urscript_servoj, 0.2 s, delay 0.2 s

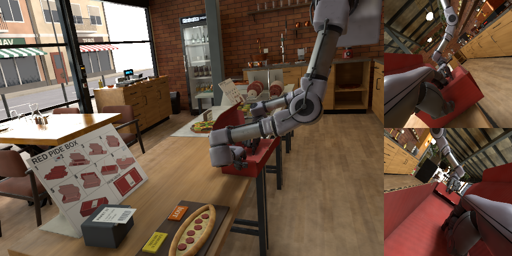R joints 12 -8 61 58 -77 -102, 407 2 813, 1 45 -89, 4 89 45, 0, tips 21 44 80, 20 47 125, 5 43 74, -11 40 66, -27 37 59. L joints 6 22 69 89 -86 -107, 380 237 847, 9 -49 -87, -4 87 -49, 31, tips 15 -37 123, 24 -84 125, 5 -84 125, -11 -41 62, -27 -38 56. Torso joints 616. Base. Camera -37 1245 1339, 51 -82 -27, -86 -50 -11
servoj([0.2153, -0.1326, 1.0611, 1.0185, -1.3503, -1.7812]) # right
rq_move(255) # right
set_thumb([0.021, 0.044, 0.080]) # right
set_index([0.020, 0.047, 0.125]) # right
set_middle([0.005, 0.043, 0.074]) # right
set_ring([-0.011, 0.040, 0.066]) # right
set_little([-0.027, 0.037, 0.059]) # right
servoj([0.0987, 0.3787, 1.2019, 1.5560, -1.5089, -1.8708]) # left
rq_move(172) # left
set_thumb([0.015, -0.037, 0.123]) # left
set_index([0.024, -0.084, 0.125]) # left
set_middle([0.005, -0.084, 0.125]) # left
set_ring([-0.011, -0.041, 0.062]) # left
set_little([-0.027, -0.038, 0.056]) # left
set_torso([0.616])
set_base([0.000, 0.000, 0.0000])

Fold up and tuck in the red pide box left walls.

servoj([0.2175, -0.1308, 1.0281, 1.0067, -1.3262, -1.8084]) # right
set_index([0.019, 0.034, 0.119]) # right
set_middle([0.005, 0.044, 0.074]) # right
servoj([0.0463, 0.3498, 1.3529, 1.3960, -1.4671, -1.7624]) # left
rq_move(217) # left
set_thumb([0.016, -0.041, 0.122]) # left
set_index([0.024, -0.081, 0.125]) # left
set_middle([0.005, -0.082, 0.125]) # left
set_torso([0.615])
set_base([0.000, 0.000, -0.0001])
